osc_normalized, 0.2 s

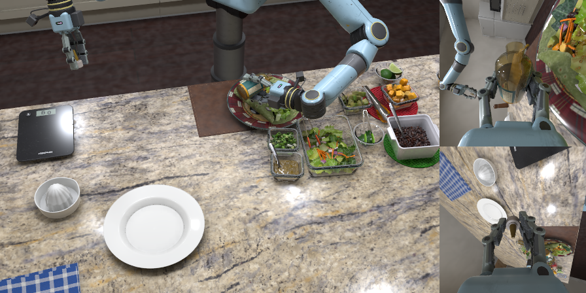R 678 -50 1207, 22 35 -91, -85 -38 -35, 26. L 314 276 1028, -5 -98 -20, -7 20 -98, 49. Camera 1458 943 2192, -56 -38 -74, -56 83 0

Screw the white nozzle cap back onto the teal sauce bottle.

[0.000, 0.000, 0.000, 0.000, 0.000, 0.000, 0.99, -0.019, 0.006, -0.002, 0.077, 0.195, 0.000, 0.16]
